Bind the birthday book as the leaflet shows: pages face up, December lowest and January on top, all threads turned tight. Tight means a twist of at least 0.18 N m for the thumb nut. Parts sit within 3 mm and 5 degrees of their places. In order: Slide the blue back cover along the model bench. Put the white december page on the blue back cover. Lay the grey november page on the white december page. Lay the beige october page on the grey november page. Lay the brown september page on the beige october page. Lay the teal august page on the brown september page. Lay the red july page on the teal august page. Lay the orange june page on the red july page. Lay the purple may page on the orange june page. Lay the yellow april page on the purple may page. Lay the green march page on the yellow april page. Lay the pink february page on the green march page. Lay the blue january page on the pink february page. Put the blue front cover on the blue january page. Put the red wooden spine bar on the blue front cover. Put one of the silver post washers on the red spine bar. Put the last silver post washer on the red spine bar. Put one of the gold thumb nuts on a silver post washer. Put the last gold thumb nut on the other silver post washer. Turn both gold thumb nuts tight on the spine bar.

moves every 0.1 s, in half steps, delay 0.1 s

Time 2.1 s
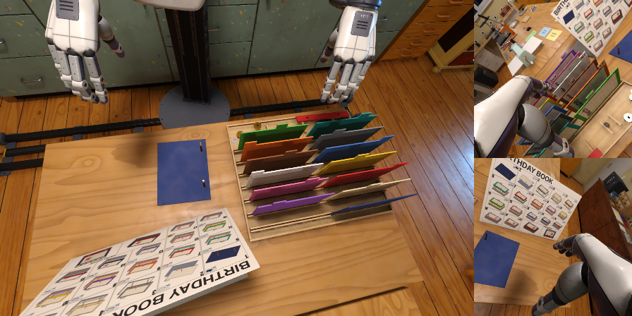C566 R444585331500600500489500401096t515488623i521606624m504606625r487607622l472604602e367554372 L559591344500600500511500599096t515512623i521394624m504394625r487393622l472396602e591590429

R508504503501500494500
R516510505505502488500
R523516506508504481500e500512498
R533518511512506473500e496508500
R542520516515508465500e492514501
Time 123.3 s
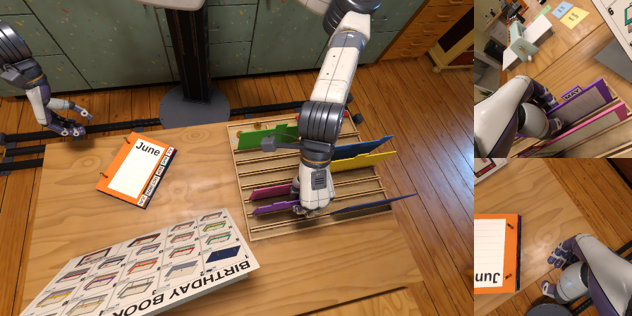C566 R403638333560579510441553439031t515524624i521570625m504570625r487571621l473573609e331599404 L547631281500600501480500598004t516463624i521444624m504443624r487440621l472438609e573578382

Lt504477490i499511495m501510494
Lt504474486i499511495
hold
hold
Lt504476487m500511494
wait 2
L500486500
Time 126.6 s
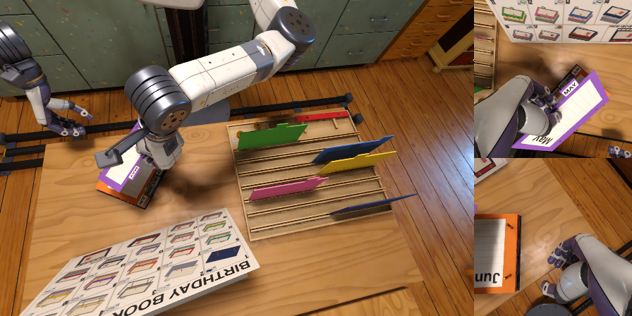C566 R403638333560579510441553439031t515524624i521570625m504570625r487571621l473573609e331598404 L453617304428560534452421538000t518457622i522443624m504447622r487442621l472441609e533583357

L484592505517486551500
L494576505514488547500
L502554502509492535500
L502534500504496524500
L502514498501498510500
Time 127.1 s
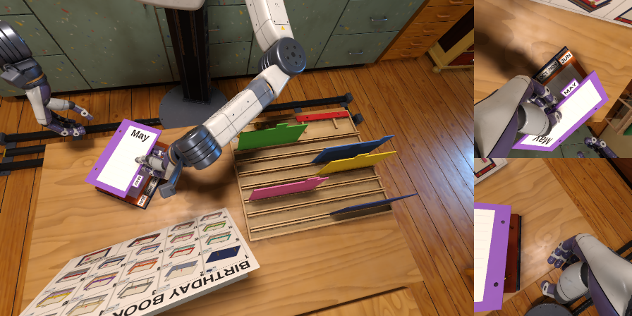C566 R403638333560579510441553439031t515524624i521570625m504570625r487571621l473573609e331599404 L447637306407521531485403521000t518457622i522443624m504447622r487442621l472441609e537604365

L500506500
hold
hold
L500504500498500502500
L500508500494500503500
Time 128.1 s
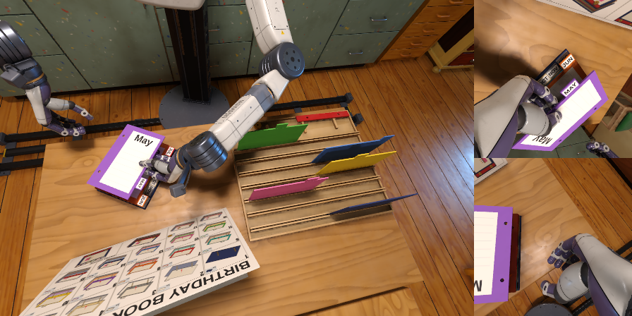C566 R403638333560579510441553439031t515524624i521570625m504570625r487571621l473573609e331599404 L448643306406517530491404527000t518457622i522443624m504447622r487442621l472441609e539609368

L498510500
L500504500
hold
hold
hold
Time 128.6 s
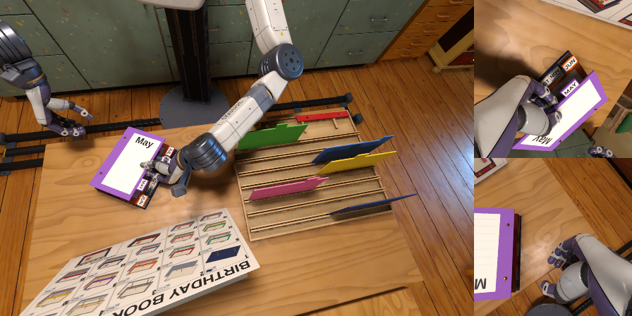C566 R403638333560579510441553439031t515524624i521570625m504570625r487571621l473573609e331599404 L448645306406517529491404527000t518457622i522443624m504447622r487442621l472441609e539610368

L500500500498500496500
L498502500495500492500
L498506500495500486500
L496508500492500481500
L498508500492500483500
L498506500495500488500
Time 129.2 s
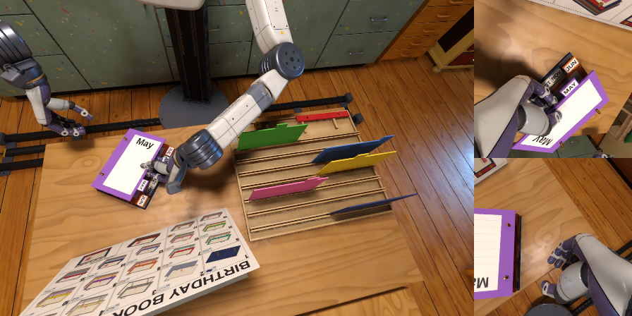C566 R403638333560579510441553439031t515524624i521570625m504570625r487571621l473573609e331599404 L447647306408527528482407531000t518457622i522443624m504447622r487442621l472441609e539608367

L500502500497500494500
hold
hold
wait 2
L502502500
hold
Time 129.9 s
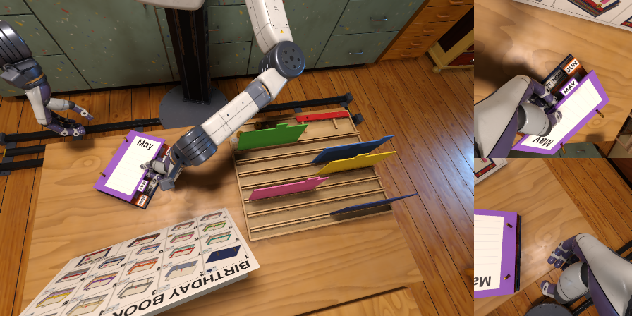C566 R403638333561579510441553439031t515524624i521570625m504570625r487571621l473573609e331599404 L447648306409533527477409533000t519456622i522443624m504447622r487442621l472441609e538607366

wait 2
Lt501488495i499507498m500505498
Lt500499500i500501500m500501500
L502498502t500502500i500498500m500498500r500498500l500498500
L500498502t500504500i500496500m500496500r500495500l500495500
Lt499512500i500490500m500490500r500491500l500491500
Lt498514502i500489501m500489502r500492500l500491500
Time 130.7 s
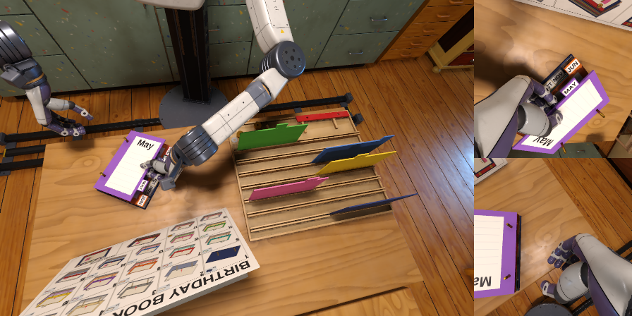C566 R403638333561579510441553439031t515524624i521570625m504570625r487571621l473573609e331599404 L447648306409533527477409533002t519459622i522441624m504445623r487440621l472438609e539607366

Lt498511502m500491502r500493501
Lt498505501i499497500m500494502r500495501
Lt498502500i499502500m500494502r500496501
L500502500m500493502
L504502498m500493502
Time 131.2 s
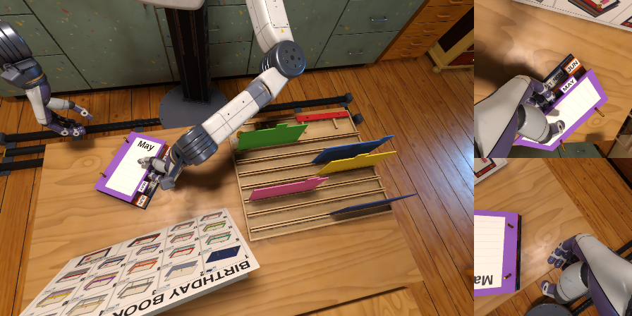C566 R403638334560579510441553439031t515524624i521570625m504570625r487571621l473573609e331599404 L447647306409533527477409534024t516473624i521431625m504436624r488432622l472430609e539606366

L510502495m500492502
L521498490500502498500
L535494487499502492500m500494502r500501500
L547476482497504484500m500501500e517464490
L553456483492506477500m500504499r500502499
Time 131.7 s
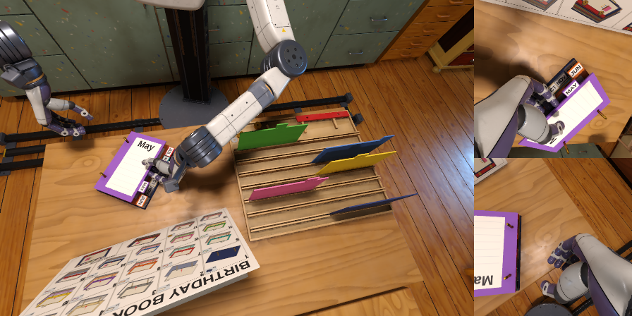C566 R403638333561579510441553439031t515524624i521570625m504570625r487571621l473573609e331599404 L451647305410535528475409534028t515473624i521432625m504428626r487430622l472430609e540605366

L557432485489508469500
L564414492488510461500m500503499r500501500
L576404497486512459500
L593404502484514459500
L605414507485514463500
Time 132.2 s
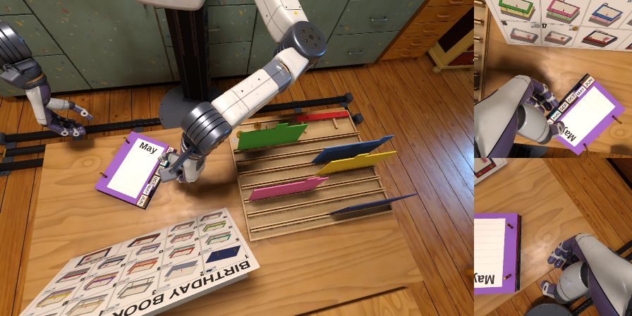C566 R403638333561579510441553439031t515524624i521570625m504570625r487571621l473573609e331599404 L468630302426561529454423544026t515473624i521432625m504432625r488432622l472430609e546589363

L617424508485516463500e554434519
L623438509485518465500
L627446509485518467500
L629456511485518471500
L631464510483518471500
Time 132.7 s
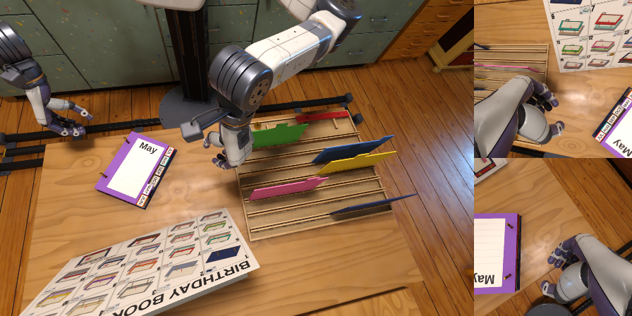C566 R403638333561579510441553439031t515524624i521570625m504570625r487571621l473573609e331599404 L498613304453584527441447560026t515473624i521432625m504432625r488432622l472430609e560575369

L633472510484520473500
L633478510484522477500e566480564
L635484510484522479500
L636488512482522480500
L638494512482524481500
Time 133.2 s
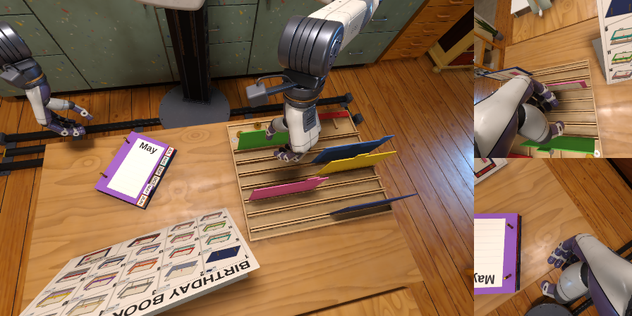C566 R403637333561579510441553439031t515524624i521570625m504570625r487571621l473573609e331599404 L534606307477595521444470577026t515473624i521432625m504432625r488432622l472430609e576570384

L637498510483526485500
L637502510483526487500
L637508510483528487500
L637514510485528489500
L635522510485528491500
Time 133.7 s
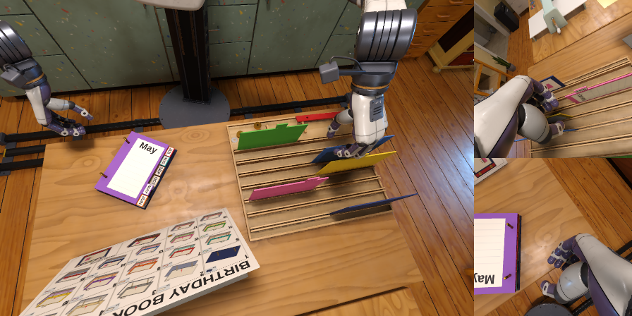C566 R403638333561579510441553439031t515524624i521570625m504570625r487571621l473573609e331599404 L569606309494599509460489591026t515473624i521432625m504432625r488432622l472430609e588571405

L623534509487526493500
L599544505490522497500
L566546502494514499500
L532538501496508498500
L510526501
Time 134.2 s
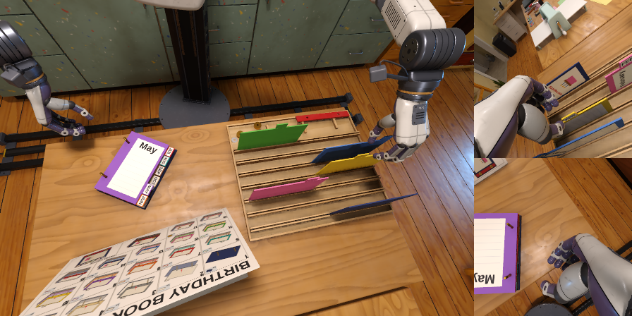C566 R403638334560579510441553439031t515524624i521570625m504570625r487571621l473573609e331599404 L597615311499600500479499598026t515473624i521432625m504432625r488432622l472430609e592571417

hold
L500502500
L500500500
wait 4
L498500500
hold
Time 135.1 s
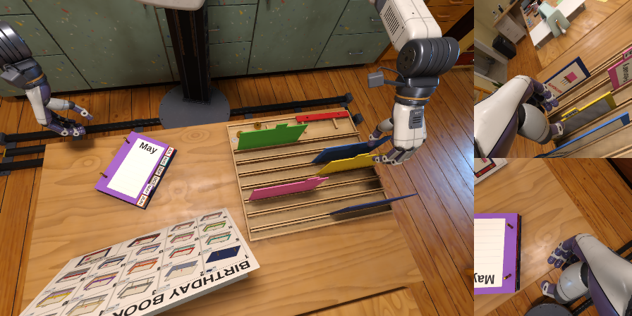C566 R403638333560579510441553439031t515524624i521570625m504570625r487571621l473573609e331599404 L599618311500600499481500598026t515473624i521432625m504432625r488432622l472430609e592571418

hold
hold
L500520502502500500500t500496500i500504500m500504500r500506500l501505500
L500542502
L498558502i500504500m500504500l500505500
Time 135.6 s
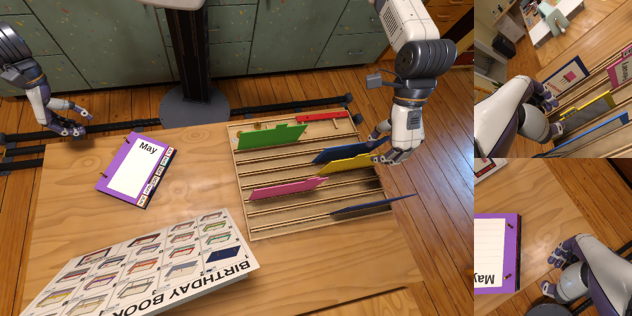C566 R403638334561579510441553439031t515524624i521570625m504570625r487571621l473573609e331599404 L598620312500600500481500598022t515472624i521434625m504434625r488435622l472432609e592572418

L500558502t500499500i500501500m499500500
L500542502t501491497i500505498m500502499
L500522502t500498500i500502500m500501500
L498508500t501489497i500506499m501504499
Lt502482493i500510497m500506498
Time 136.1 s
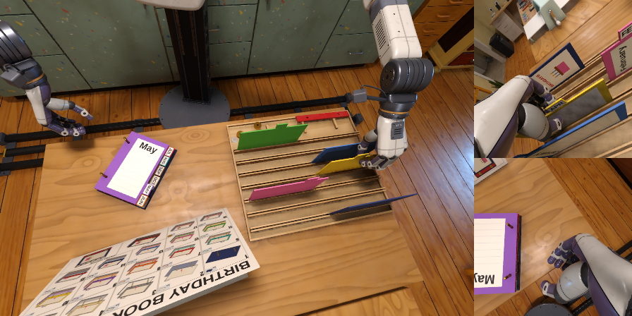C566 R403638333560579510441553439031t515524624i521570625m504570625r487571621l473573609e331599404 L598631312500600500481500598012t516465623i521439625m504438625r488438622l472435609e592573418

L500500500t500500501i501500500m500501500
Lt499510504i500495502m500498502
Lt498513504i500495502m500497502
Lt502485496i500511496m501511495r500504500l500505500
Lt504478493i500511496m500511495
